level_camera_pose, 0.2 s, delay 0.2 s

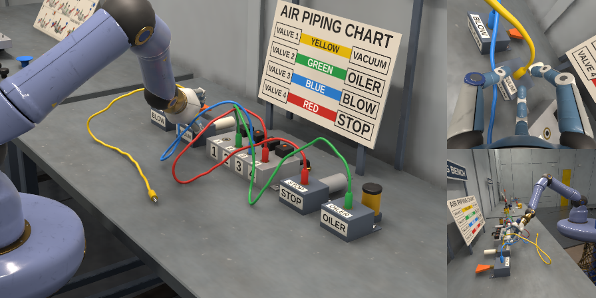R -66 633 1680, 25 50 83, 97 -7 -24, 38, tips 0 -29 147, 24 13 147, -22 13 147. Base. Camera 714, 1 40 92, 100 -1 0
R483658670525550583597493476038t500500500i500500500m500500500 B500500500

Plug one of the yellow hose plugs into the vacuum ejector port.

R480650658533561572594477476038i499500499m499499500
